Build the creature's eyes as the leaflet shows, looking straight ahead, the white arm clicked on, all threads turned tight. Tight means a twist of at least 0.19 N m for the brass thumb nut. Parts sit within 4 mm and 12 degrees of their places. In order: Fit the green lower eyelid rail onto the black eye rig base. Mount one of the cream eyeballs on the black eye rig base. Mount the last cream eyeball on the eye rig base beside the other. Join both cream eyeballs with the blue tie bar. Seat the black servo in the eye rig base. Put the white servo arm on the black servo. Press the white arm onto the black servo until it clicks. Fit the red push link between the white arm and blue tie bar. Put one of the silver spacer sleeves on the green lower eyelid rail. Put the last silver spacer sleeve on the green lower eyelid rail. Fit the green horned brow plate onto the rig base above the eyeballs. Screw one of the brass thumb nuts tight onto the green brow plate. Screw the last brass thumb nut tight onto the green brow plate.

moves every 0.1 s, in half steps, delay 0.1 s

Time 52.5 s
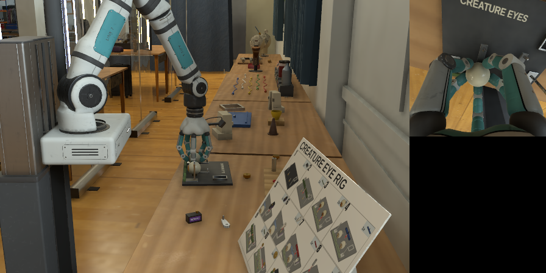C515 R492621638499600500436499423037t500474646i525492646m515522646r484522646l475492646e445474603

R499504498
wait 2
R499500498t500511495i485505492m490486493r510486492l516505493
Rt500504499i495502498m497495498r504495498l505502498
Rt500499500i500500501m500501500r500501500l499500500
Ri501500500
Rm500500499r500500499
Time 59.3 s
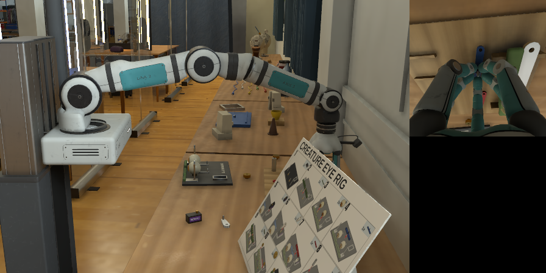C515 R596624599500600500410500457014t500485647i515495646m509513646r491512647l485496646e498533588

Rt500505500
Rt500505500i496502500m497496500r503496500l505501500
Rt500506500i495502500m497496500r503495500l505501500
Rt500506500i495502500m496495500r504494501l506502500
Rt500503499i493502500m495493501r503496500l508502501
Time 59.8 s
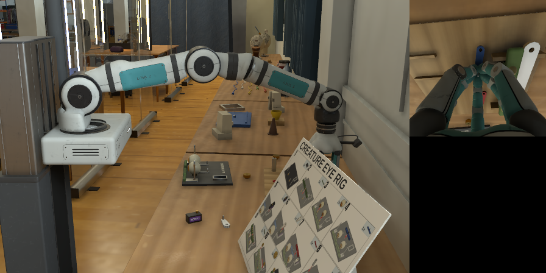C515 R596624599500600500410500457006t500490648i512497648m507509648r493509648l488496648e498533588

Rt500504498i491502501m497496498r502497498l509503501
Rt500508496i492502495m495493494r506491494l509503494
Rt500511494i489503491m494491491r507489493l511503490
Rt500509495r507490493
R497496497i492503493m494491493r507490493
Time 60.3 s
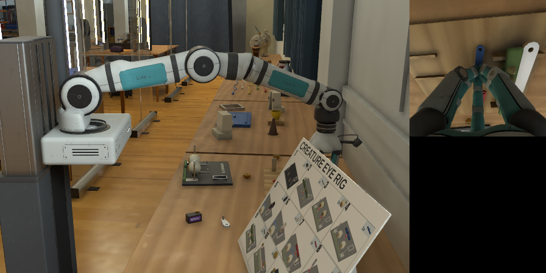C515 R596624599500600500410500457000t500492648i509497648m505508648r496507648l492498648e498533588

R496488498t500509495i491503494m493490493r508489493
R496474498502500496500t500508496i494502496m495493495r506491494l505502497
R494462499501500492500i495502497
R492458496501500489500m494493495
R490460498503500487500l504502498
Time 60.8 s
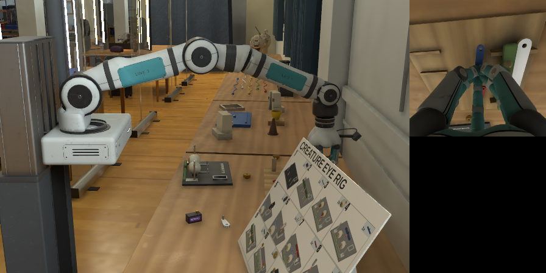C515 R595618599504600500410503457000t500492648i509497647m505507647r496507648l492498647e496526588

R492468496503500487500
R493476498501500492500
hold
hold
R497498497
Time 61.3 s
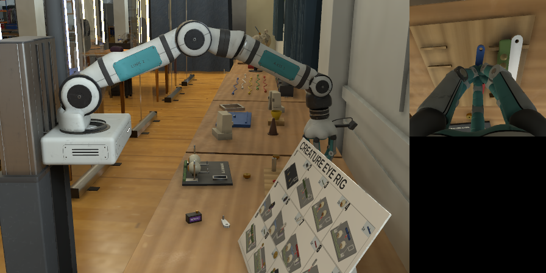C515 R594613599511599501410511457000t500492648i509497647m505508647r496507648l492498647e492514587

hold
hold
hold
R486498502501492494500
R472496507499484493500
R455490511498476488500
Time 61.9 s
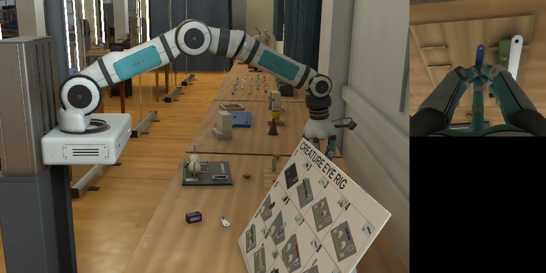C515 R593613599512599502412512455000t500492648i509497647m505508647r496507648l492498647e491512587

R440492516498468486500t500509495i495502497m493493494r507490493l505501497
R421490521494458484500
R408490527493448482500
R398490530490442482500
R391494528489440483500t500510494m492491493r508489492l506502496
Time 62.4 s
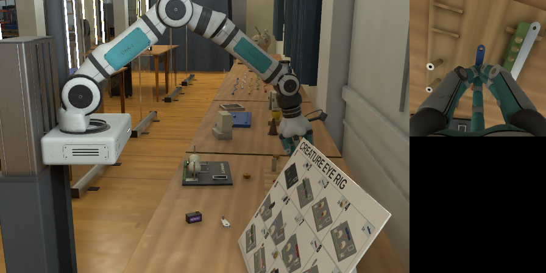C515 R576611605525597505435521427000t500492648i509497647m505508647r496507648l492497647e476492589

R386496532486438486500i494503496r509488491l506503496
R383498532484438490500t500511494i493503496m491490492r509487491
R385498533482436497500
R386498532480436501500
R392498533481438505500
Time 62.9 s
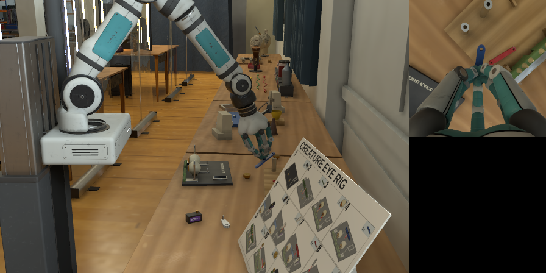C515 R545609615533594509491513401000t500493648i509498647m504508647r496507648l492498647e457477590

R398500530482442513500
R407500528481446518500
R417498525484450521500
R425498523485456523500
R433498522486460524500
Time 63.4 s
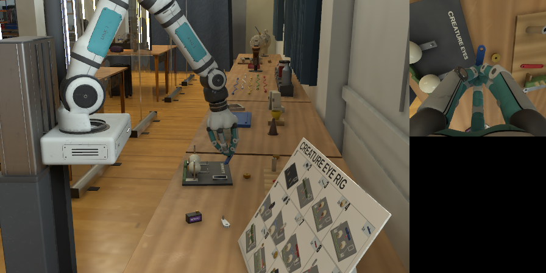C515 R518610623518598506544498410000t500493648i509498647m504508647r495507648l492498647e445471592

R443504519491466523500
R455510514493474519500
R470518507495482512500t500509495i494502497m492491493r509489492l506502497
R484522503498492507500t500508495i495501497m493492494r507490493l505501497
R493514498
